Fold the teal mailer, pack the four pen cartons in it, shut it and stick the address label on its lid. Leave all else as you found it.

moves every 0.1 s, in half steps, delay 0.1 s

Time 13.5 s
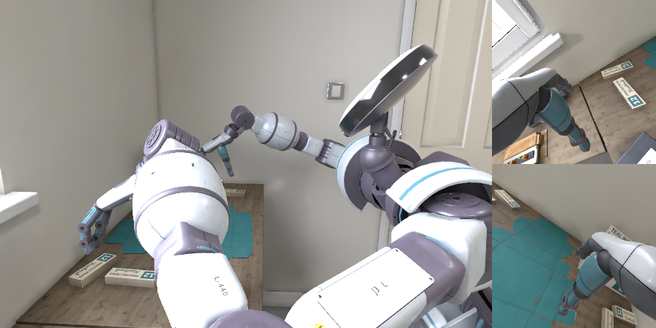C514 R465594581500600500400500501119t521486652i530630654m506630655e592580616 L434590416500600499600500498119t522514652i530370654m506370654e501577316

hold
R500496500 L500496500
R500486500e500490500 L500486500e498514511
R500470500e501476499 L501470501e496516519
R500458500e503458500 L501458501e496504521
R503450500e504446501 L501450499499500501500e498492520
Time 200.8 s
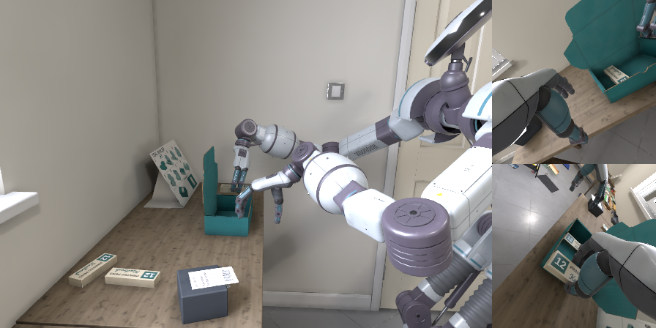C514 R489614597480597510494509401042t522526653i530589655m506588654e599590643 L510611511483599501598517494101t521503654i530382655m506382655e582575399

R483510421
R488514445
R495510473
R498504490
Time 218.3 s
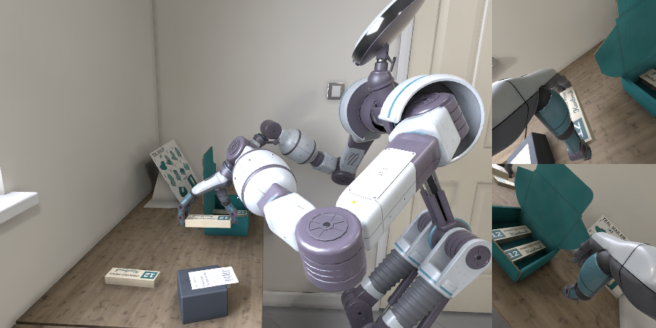C514 R490607621483599501406484471061t522517654i530599654m506599654e619610656 L471610498499600500599501487119t522525645i530365650m506367654e539576389

L572498557501554499500e505494491
L565502559501554499500
L557500565501554499500
L550500569501554499500
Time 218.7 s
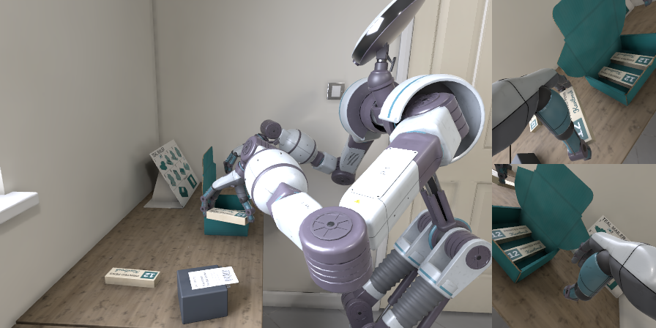C514 R490607621483599501406484471061t522517654i530599654m506599654e619610656 L485609509499600499587501451119t522525645i530365650m506367654e540575386

L542502575501554499500
L533504578501552499500
L525504584501552499500e458494548
L517502590501554499500
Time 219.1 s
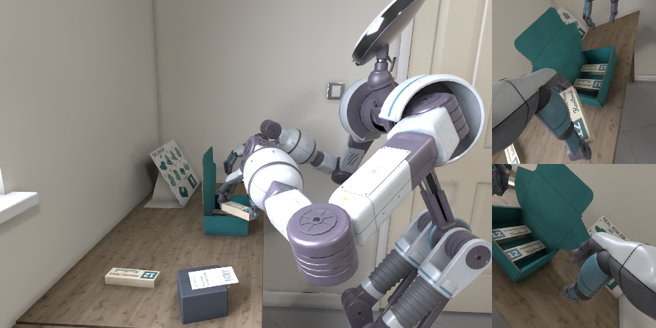C514 R490607621483599501406484471061t522517654i530599654m506599654e619610656 L494610524499600499564500423119t522525645i530365650m506367654e535575392

L507504597501554499500
L499506603501554499500
L491508609501554499500
L482508609501552499500
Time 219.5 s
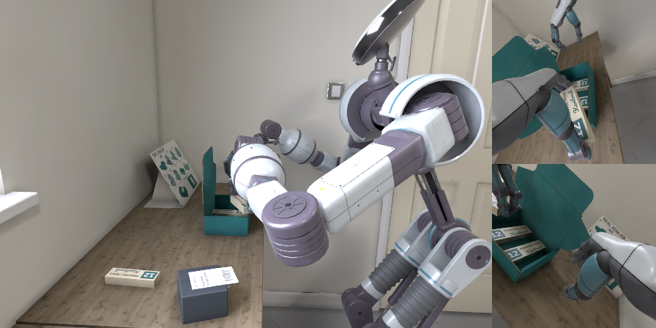C514 R490607621483599501406484471061t522517654i530599654m506599654e619610656 L495611543499600499531500405119t522525645i530365650m506367654e525574406

L475514608501550499500
L473518596503542500500e456496599
L477524571501528501500
L484522543501514501500
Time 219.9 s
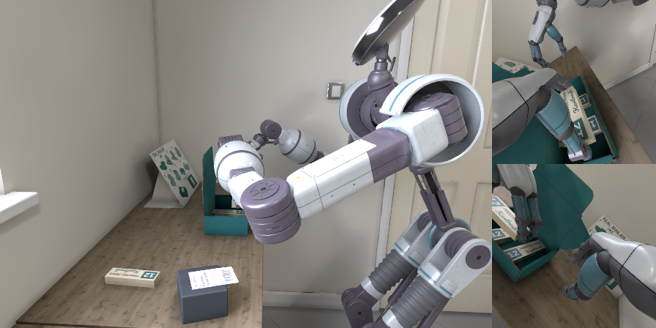C514 R490607621483599501406484471061t522517654i530599654m506599654e619610656 L490614563500600500499500400119t522525645i530365650m506367654e514573427

L492512517501506501500
hold
hold
hold
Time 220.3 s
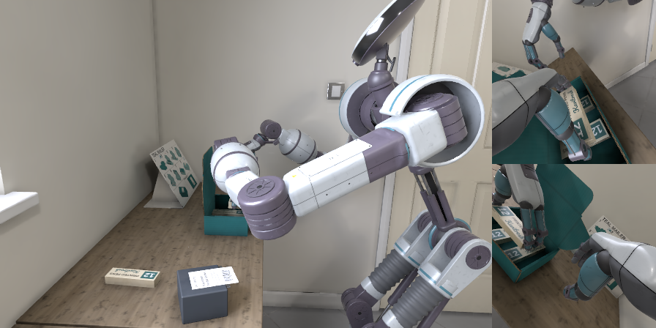C514 R490607621483599501406484471061t522517654i530599654m506599654e619610656 L488617567500600500494500400119t522525645i530365650m506367654e512574433

L501522499
L500542497t498500499
L500560497
L499558499
